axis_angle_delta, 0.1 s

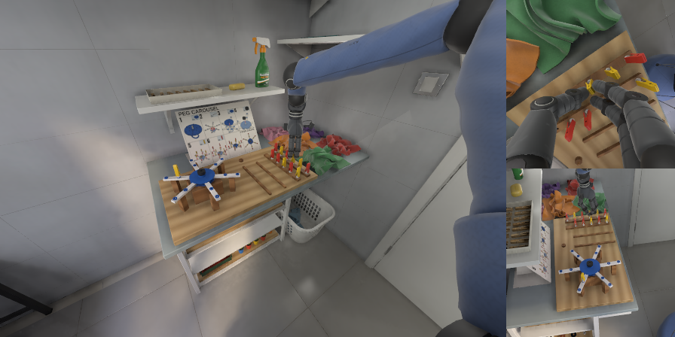R 826 -336 91, -7 -3 -100, -96 26 6, 2, tips 0 -14 177, 15 12 179, -15 10 178. Base. Head -10 35. Camera 143 -20 515, 80 -14 -58, -17 -99 0

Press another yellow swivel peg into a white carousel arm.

position: 0.0 0.0 0.0; gripper: 0.0; thumb: 0.0 0.7 -0.4; index: 0.0 -0.7 -0.3; middle: 0.0 -0.5 -0.2
base: 0.0 0.0 0.0
head: 0.1 0.1
